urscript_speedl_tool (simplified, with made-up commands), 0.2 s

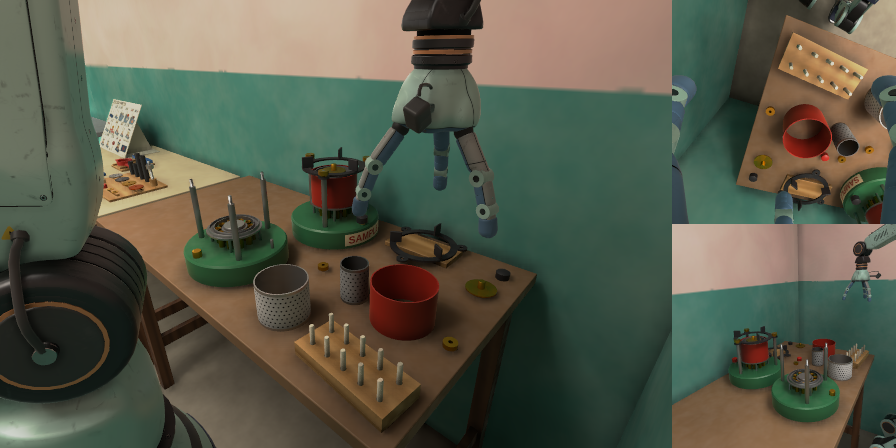R 107 169 418, 0 100 0, -58 0 81, 142, tips 0 -82 147, 71 41 147, -71 41 147. Base. Camera 506, -1 43 90, 100 2 0

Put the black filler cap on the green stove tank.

speedl(in_tool([0.000, 0.000, 0.000, 0.00, 0.00, 0.00]), a=5)
rq_move(0)
set_thumb([0.000, 0.000, 0.000])
set_index([0.000, 0.000, 0.000])
set_middle([0.000, 0.000, 0.000])
set_base([-0.009, 0.090, 0.07])
